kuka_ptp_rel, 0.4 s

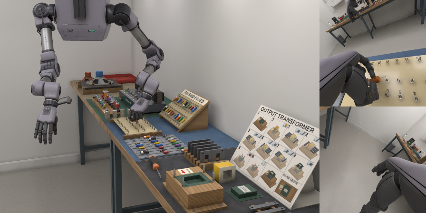R joints 26 -12 61 164 51 -172, 620 -38 901, 0 -1 -100, 100 0 0, 96, tips 15 -12 123, 26 105 124, 5 106 125, -16 106 122, -40 102 103. L joints -37 32 117 50 -49 -32, 235 315 858, -12 -7 -99, -80 60 5, 2, tips 15 -33 108, 22 -56 110, 5 -45 63, -12 -43 56, -28 -40 51. Torso joints 606. Base. Camera 2290 503 1516, -96 -3 -27, -3 100 1

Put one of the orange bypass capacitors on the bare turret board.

L: PTP_REL {A1 -7.99, A2 -5.29, A3 3.68, A4 -16.51, A5 5.05, A6 18.98}
L: GRIP(0.0)
